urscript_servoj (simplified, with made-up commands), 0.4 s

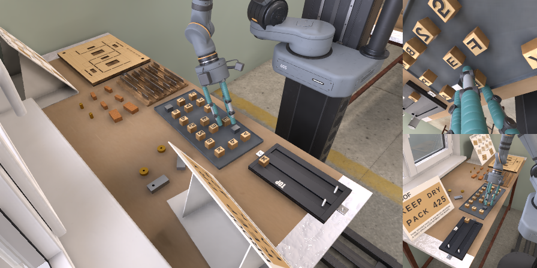R joints 65 -52 34 137 57 36 -82, 388 -64 832, 4 47 -88, -7 -88 -47, 42. Torso joints 721. Base. Camera 948 442 1474, -48 -55 -69, -74 68 -3
servoj([1.1421, -0.9035, 0.5902, 2.3997, 0.9960, 0.6239, -1.4346])
rq_move(172)
set_torso([0.721])
set_base([0.000, 0.000, 0.0000])

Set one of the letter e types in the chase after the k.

rq_move(196)
